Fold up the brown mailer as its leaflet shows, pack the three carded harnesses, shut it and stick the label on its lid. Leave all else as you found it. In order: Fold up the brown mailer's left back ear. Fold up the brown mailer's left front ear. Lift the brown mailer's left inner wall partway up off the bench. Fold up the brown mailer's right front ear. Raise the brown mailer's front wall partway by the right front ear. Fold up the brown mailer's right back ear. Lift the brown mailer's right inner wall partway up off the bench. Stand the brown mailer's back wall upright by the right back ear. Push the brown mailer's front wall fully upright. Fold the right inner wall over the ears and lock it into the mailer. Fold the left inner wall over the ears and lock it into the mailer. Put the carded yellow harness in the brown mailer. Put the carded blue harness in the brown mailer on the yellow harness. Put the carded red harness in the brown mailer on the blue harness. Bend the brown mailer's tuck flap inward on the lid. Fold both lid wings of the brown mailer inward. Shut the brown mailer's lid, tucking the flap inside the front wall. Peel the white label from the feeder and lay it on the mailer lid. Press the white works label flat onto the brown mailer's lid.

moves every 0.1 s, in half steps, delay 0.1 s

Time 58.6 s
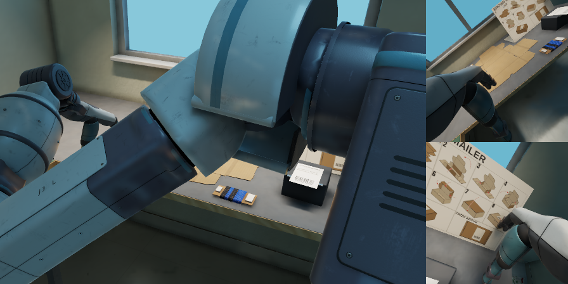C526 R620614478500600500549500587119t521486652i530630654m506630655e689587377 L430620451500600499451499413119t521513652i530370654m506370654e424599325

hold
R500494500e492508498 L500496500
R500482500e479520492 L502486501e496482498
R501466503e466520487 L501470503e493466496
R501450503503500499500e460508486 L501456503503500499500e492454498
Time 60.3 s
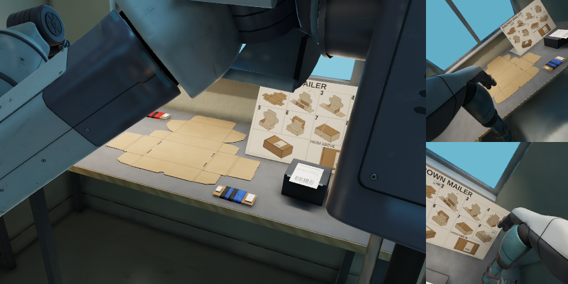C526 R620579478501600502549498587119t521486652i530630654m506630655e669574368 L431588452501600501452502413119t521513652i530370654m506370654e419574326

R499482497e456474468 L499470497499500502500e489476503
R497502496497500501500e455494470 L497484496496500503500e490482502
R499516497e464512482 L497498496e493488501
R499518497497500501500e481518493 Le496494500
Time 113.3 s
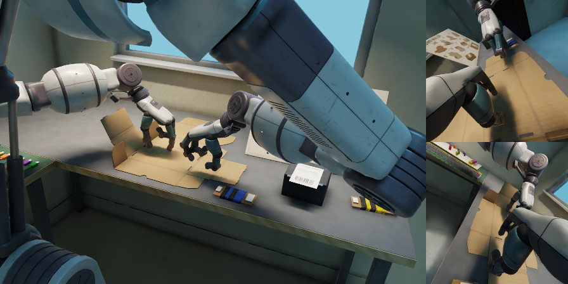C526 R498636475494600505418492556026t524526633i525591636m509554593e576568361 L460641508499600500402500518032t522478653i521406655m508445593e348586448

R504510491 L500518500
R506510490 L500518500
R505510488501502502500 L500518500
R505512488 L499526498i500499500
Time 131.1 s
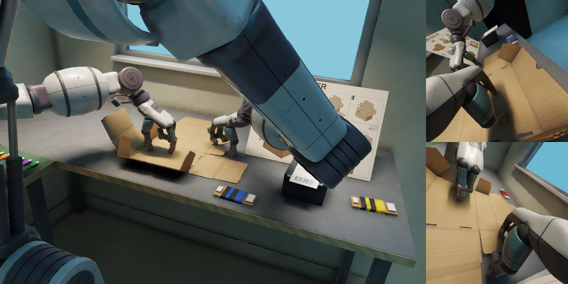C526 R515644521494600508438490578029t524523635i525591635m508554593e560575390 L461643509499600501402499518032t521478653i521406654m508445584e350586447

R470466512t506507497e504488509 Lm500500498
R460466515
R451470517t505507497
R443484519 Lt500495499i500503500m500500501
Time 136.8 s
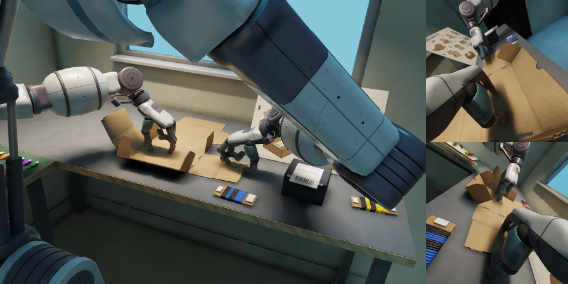C526 R528645489492600505417491555029t523523635i525591635m508554593e575568368 L460643509500600501402500518032t521478653i521406654m508445588e349586447

R470462512t503509496 Li500502500m500501500
R466468513 Lm500500499
R462476514 Lt500496500i500502500m500500498
R464486514t502508498 Lt500495500i500503500m500500498
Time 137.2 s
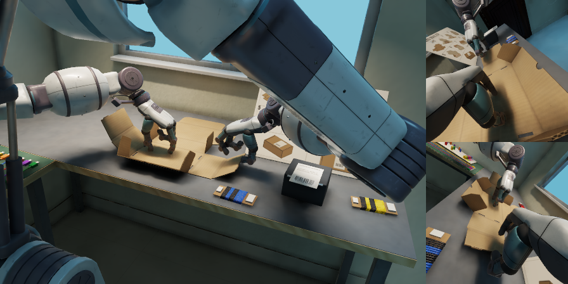C526 R525636490492600506417490555027t525525633i525591635m508554593e577565369 L461643509500600501402499518032t522479653i522407654m509446588e350586447

R485498504502500506500 Lm500500497
R524514488507500511500t501505500
R552536476510502516500t501503501
R554554477511502520500t501501502
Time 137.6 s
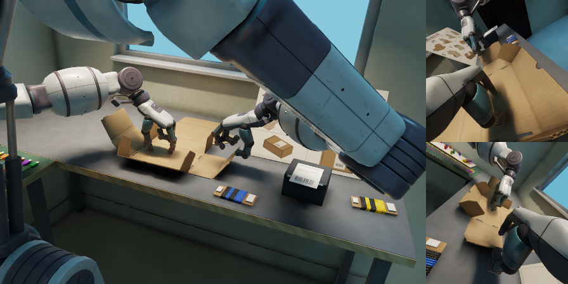C526 R523633491489599507417487554022t525530630i525591635m508554593e577565368 L460643509500600501402500518032t521478653i521406654m509446585e350586447

R538560488508502516500t499496502 Lt500495500m500500499
R514558498507500511500t498495502 Lm500500498
R493542506t498495501
R476526511 Lt500495500
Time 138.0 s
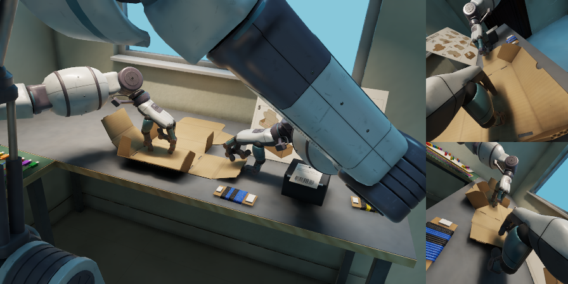C526 R530643487479597514419475553024t525528633i525591635m508554593e574570361 L460643509500600501402499518032t521478653i521406654m509446584e350586447

R467510515
R463506516
R462494514e499500513
R468472513
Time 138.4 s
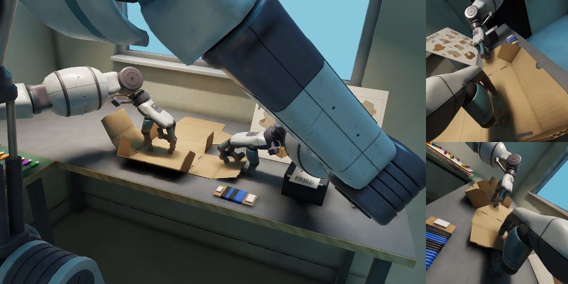C526 R525646489479597514419474553026t524525633i525591635m508554593e571573363 L460643509500600501402499518032t522478653i521406654m509446583e350586447

R473454514
R473446514 Lt500496500m500500501
R471446514
R473446514
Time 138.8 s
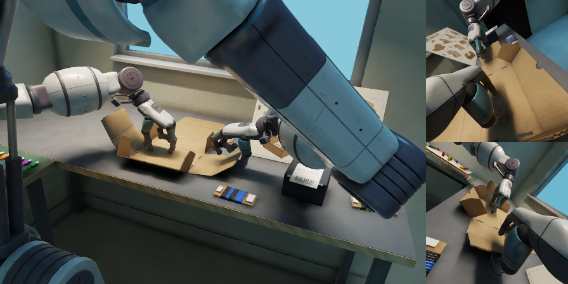C526 R518637491479597515419474553027t524525633i525591635m508554593e573571365 L460643509500600501402499518032t522478653i521406654m509446583e350586447

R469448515
R463454516
R455462518
R454464521
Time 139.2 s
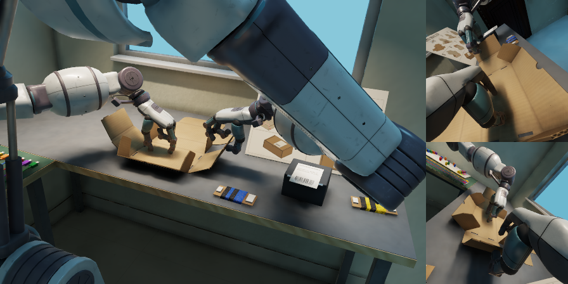C526 R512627494479597515419474553027t524525633i525591635m508554593e575568367 L460643509500600501402499518032t522478653i521406654m509446584e350586447

R443464526e494496533
R425466530
R410472536
R406490537
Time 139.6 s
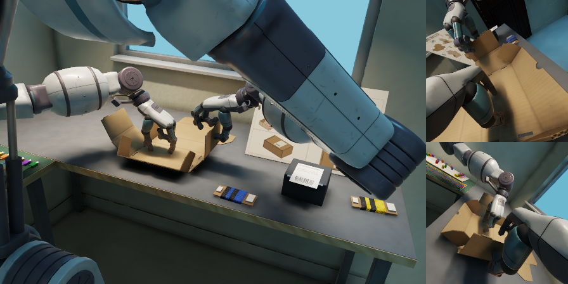C526 R501618498479597515419474553028t524525634i525591635m508555593e573568374 L460643509500600501402499518032t522478653i522406654m509446584e350586447

R434482530497500497500
R485450514491500490500
R531444523490496486500t501502499
R551492551490490484500
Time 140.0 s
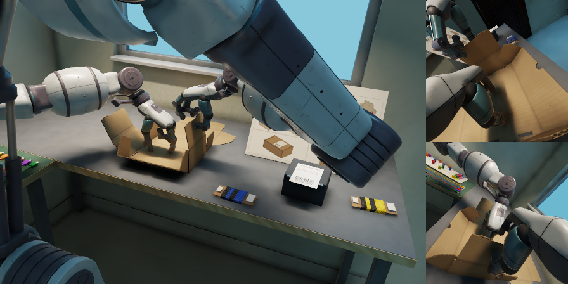C526 R488612502483598512418479553027t524525633i525591635m508554593e570568384 L460643509500600501402500518032t522478653i521406654m509446584e350586447

R550550578490484484500
R547572593490480484500t500499500
R546572593492480486500
R543578586492482486500
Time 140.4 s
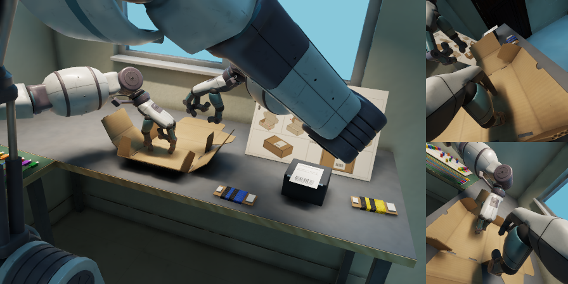C526 R498615514493600504412491546026t524526633i525591635m508554593e565564398 L460643509500600501402499518032t522478653i522406654m509446584e350586447

R536588565494486487500
R520606538e452510544
R508596514
R503556503501500498500
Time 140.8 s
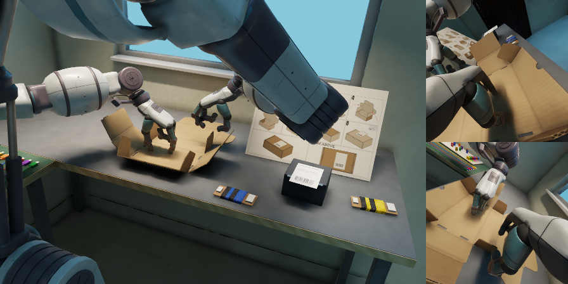C526 R505632527499600499407500537027t524525633i525591635m508554593e554564413 L460643509500600501402499518032t522478653i522406654m509446584e350586447

hold
hold
hold
hold
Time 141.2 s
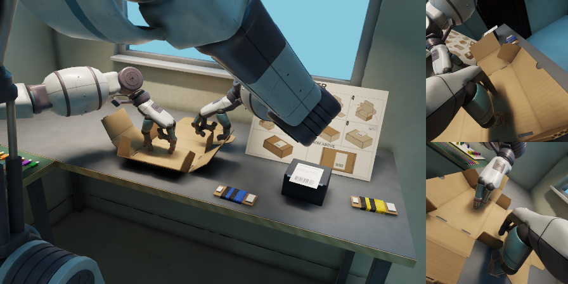C526 R506638527500600500407500537027t524525633i525591635m508554593e552566413 L460643509500600501402499518032t522478653i522406654m509446584e350586447

hold
R501508504t500503500i500497500
R501510504t500505500i500495500
R501512502
R501510502t500504500i501496500
